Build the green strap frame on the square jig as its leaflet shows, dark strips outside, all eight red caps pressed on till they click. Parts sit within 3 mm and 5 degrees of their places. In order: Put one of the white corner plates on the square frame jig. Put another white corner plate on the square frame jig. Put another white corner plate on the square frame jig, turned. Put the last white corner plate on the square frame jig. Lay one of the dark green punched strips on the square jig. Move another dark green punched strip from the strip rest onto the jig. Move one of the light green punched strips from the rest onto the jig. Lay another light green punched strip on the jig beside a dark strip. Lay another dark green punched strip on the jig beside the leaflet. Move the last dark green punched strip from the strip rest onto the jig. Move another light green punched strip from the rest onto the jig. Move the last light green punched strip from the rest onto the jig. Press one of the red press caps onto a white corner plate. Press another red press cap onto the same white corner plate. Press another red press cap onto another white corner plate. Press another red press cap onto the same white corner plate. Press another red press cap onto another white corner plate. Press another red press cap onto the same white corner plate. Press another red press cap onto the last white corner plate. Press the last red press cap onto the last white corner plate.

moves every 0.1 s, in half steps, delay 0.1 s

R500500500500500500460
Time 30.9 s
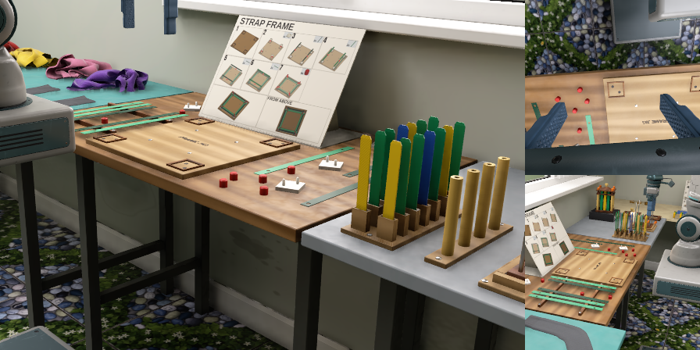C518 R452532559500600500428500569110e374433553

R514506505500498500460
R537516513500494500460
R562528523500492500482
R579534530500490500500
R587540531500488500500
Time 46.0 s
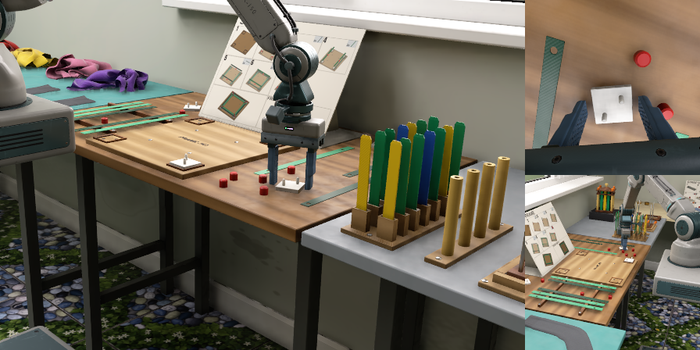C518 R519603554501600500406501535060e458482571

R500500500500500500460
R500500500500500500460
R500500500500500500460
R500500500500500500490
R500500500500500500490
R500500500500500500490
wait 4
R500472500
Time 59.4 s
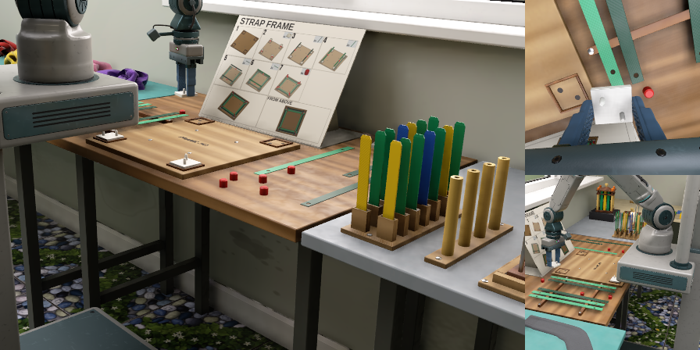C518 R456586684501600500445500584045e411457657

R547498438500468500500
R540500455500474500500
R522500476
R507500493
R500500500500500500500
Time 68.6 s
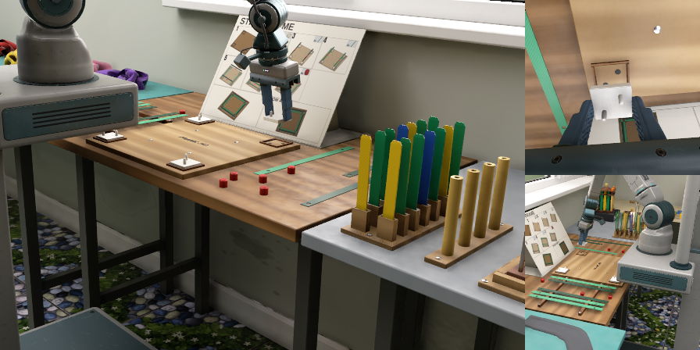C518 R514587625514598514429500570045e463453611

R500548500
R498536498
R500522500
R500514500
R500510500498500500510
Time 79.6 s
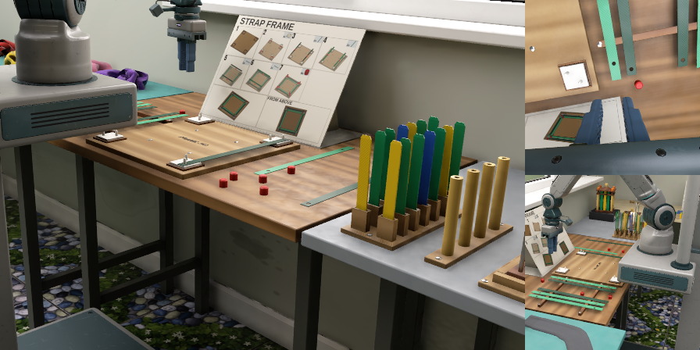C518 R454571686500600500435500576023e409448647

B451499519
B446499521
B447499520
B453499516
B463499512
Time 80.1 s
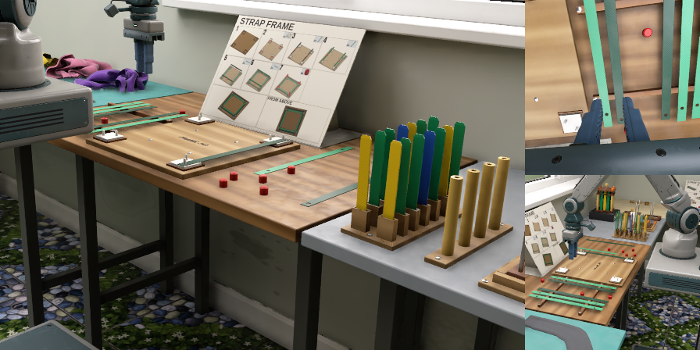C518 R428571671500600500430500572023e387448630

B478500506
hold
hold
hold
hold
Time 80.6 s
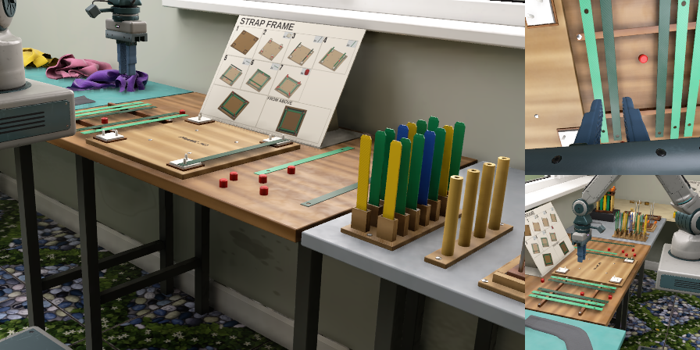C518 R421571666500600500429500570023e378448623

hold
hold
hold
hold
R500528500
R500560500
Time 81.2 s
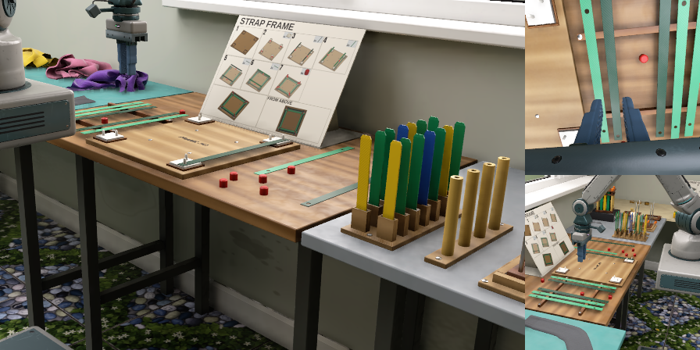C518 R421571666500600500429500570023e378448623

R500588500
R500600500
R498594498
R498578500
R500554500
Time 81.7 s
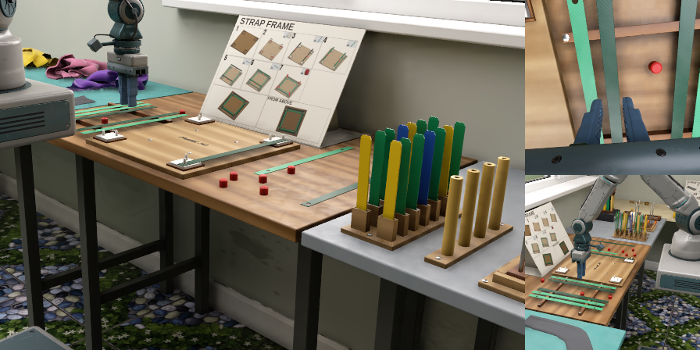C518 R421593666500600500429500570023e385460634

R502532500
R500514500
hold
hold
R500500500500500500477
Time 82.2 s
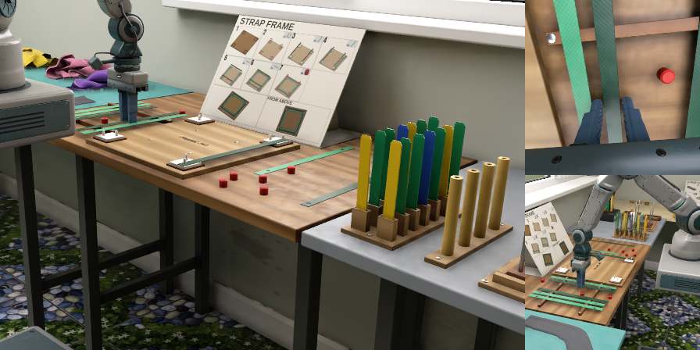C518 R421601666500600500429500570023e388466637

hold
hold
hold
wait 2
R502478498
R504456496
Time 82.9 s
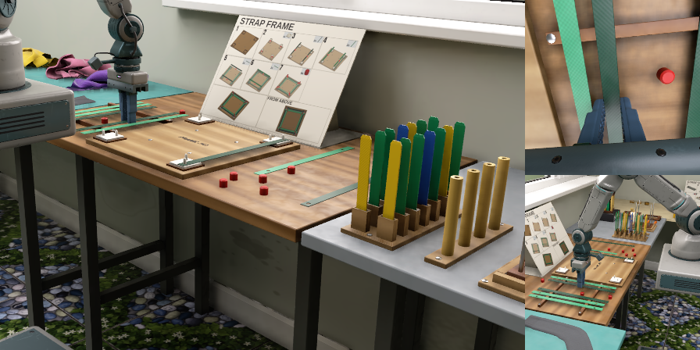C518 R421601666500600500429500570018e388466637

R515442485
R532442473e499460466
R549458458e519468468
R560480447e538480475
R564502445e551494484
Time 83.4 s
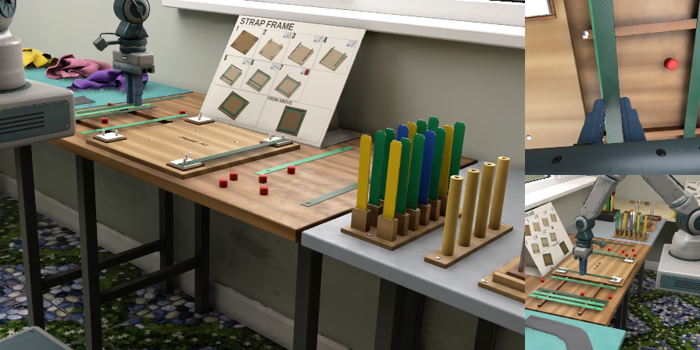C518 R427588661500600500429500570018e388457630

R556518451e551504490
R539528463500498500500e544512498
R522528476e532516503
R511518491e518510502
R504506498
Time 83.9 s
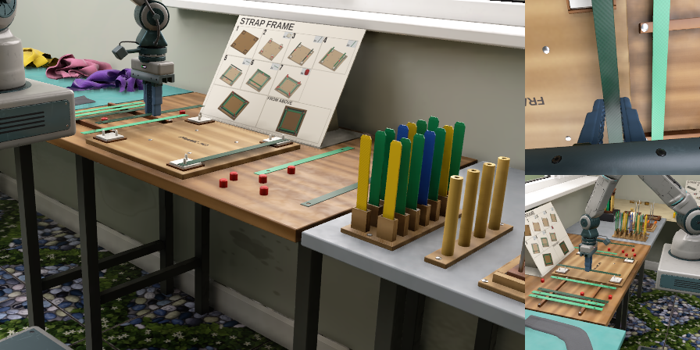C518 R440593649500600500428500570018e401458627

hold
hold
R500508500
R500516500
R500516502
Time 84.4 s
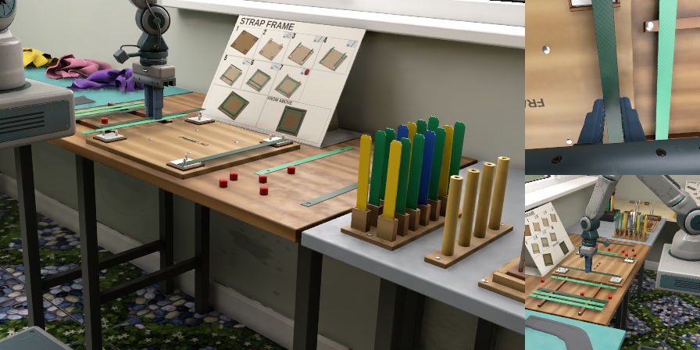C518 R440595649500600500428500570018e402459628

R500512502
R500510500
R500510498
R500510498
R500510500500500500510
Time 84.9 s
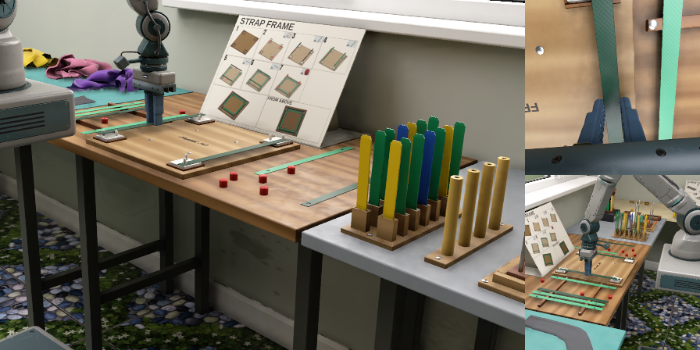C518 R440598649500600500428500570018e404461629

R500506500500500500509
R500502500
hold
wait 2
R500474500
R498448502
